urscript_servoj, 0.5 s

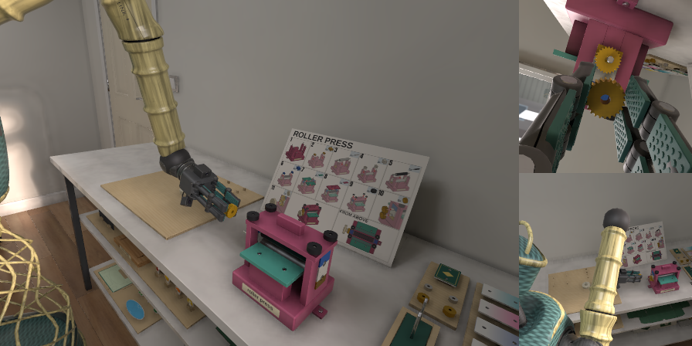R joints 125 -3 16 113 -108 -81 -19, 755 -259 121, 50 -82 -27, 85 53 -4, 29. Torso joints 617. Base. Camera 634 -856 442, 30 89 -35, 95 -29 7
servoj([2.1805, -0.0441, 0.2798, 1.9637, -1.8788, -1.4200, -0.3265])
rq_move(188)
set_torso([0.617])
set_base([0.000, 0.000, 0.0000])

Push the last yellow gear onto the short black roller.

servoj([2.1368, -0.0675, 0.2297, 1.9214, -1.8984, -1.4684, -0.2783])
rq_move(220)
set_base([0.000, 0.000, 0.0002])
